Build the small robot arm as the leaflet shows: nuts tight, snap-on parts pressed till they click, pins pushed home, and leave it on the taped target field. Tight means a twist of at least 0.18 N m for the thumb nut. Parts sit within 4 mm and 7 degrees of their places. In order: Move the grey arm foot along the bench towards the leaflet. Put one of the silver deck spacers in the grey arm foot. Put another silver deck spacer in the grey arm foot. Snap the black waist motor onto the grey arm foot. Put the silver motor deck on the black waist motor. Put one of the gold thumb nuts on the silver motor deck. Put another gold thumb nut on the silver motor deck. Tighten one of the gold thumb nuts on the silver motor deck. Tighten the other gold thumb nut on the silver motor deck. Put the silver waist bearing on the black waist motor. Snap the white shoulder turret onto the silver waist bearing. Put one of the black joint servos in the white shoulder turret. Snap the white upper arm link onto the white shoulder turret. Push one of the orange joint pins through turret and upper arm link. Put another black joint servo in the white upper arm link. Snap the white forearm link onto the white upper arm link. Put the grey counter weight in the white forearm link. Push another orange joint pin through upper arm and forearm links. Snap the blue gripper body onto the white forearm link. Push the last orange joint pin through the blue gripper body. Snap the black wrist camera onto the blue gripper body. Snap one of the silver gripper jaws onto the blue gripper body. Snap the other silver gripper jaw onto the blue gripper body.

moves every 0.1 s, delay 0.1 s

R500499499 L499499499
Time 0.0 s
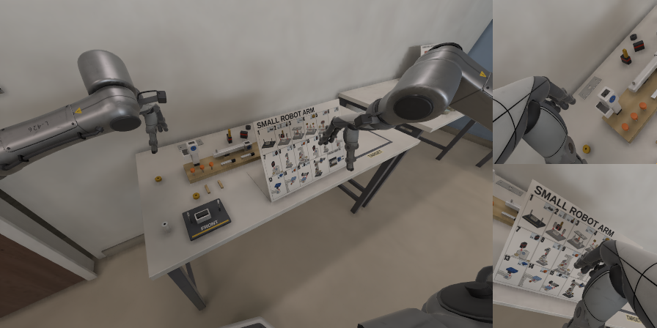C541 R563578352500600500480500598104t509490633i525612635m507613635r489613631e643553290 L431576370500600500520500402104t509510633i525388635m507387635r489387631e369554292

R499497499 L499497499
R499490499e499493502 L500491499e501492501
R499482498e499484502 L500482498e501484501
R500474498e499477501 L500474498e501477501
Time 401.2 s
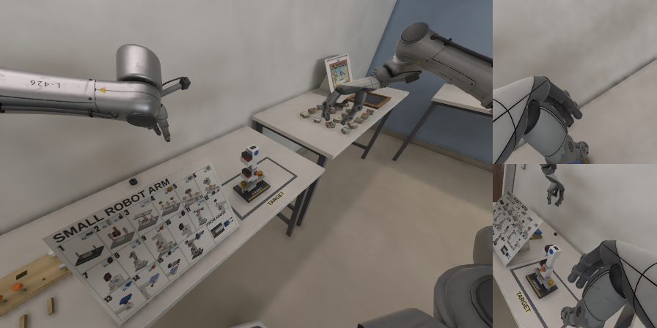C541 R576570391477596485407482531038t514523634i525578635m507577636r489543572e630537309 L431573371504600506566502425035t514475634i526423636m507423635r489457571e379513292

L444500480e466505461
L446507477501499499500e468508460
L450514473
L455522470501500499500
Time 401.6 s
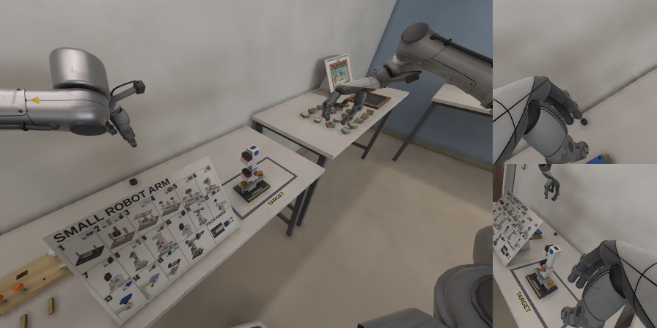C541 R576570391477596485407482531038t514523634i525578635m507577636r489543572e630537309 L409574363505600508566502425035t514475634i526423636m507423635r489457571e364514275

L460529468501500499500
L463533467
L464533467501499499500
L463532468
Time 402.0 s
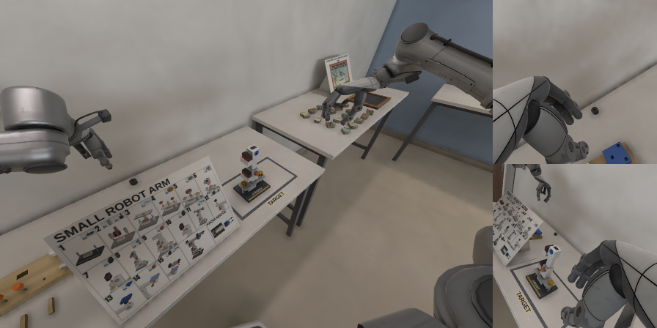C541 R576570391477596485407482531038t514523634i525578635m507577636r489543572e630537309 L393586350506599509566503425035t514475634i526423636m507423635r489457571e353521258

L462532468501500499500
L461531468501500498500
L460530468
L459530468501500499500
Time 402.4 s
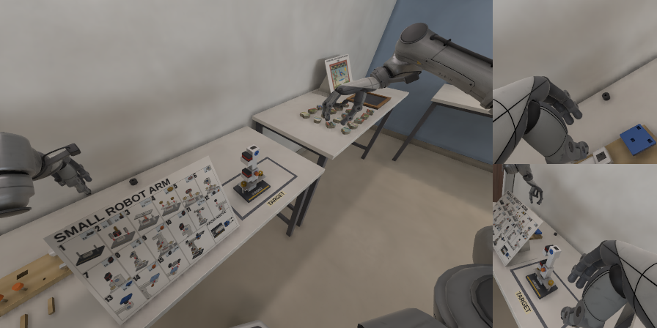C541 R576570391477596485407482531038t514523634i525578635m507577636r489543572e630537309 L378599338508599510567502425035t514475634i526423636m507423635r489457571e348527240

L460532470501500499500
L464534472
L468538476501499499500
L477539482
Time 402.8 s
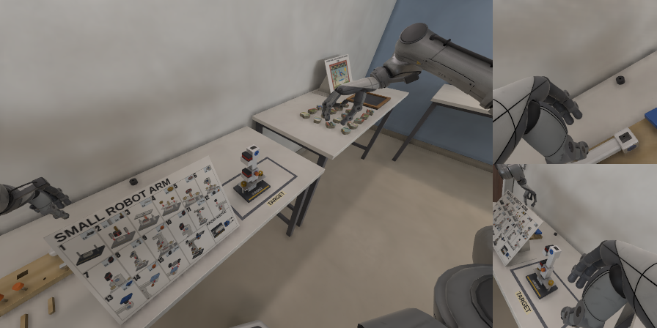C541 R576570391477596485407482531038t514523634i525578635m507577636r489543572e630537309 L362613327509599511566502425035t514475634i526423636m507423635r489457571e346529225

L486537489e498508505
L495531494501500500500
L499524498
L500516499
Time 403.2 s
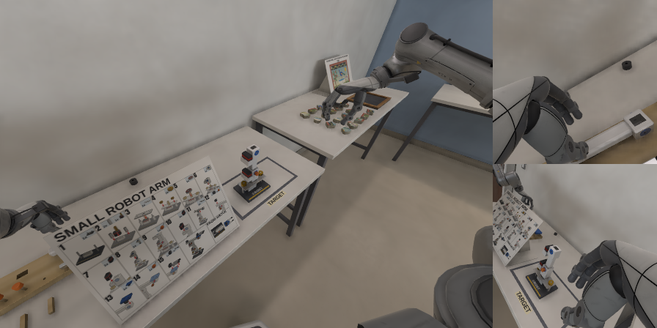C541 R576570391477596485407482531038t514523634i525578635m507577636r489543572e630537309 L357627323509599512567503426035t514475634i526423636m507423635r489457571e346531224

L500506499
hold
hold
hold
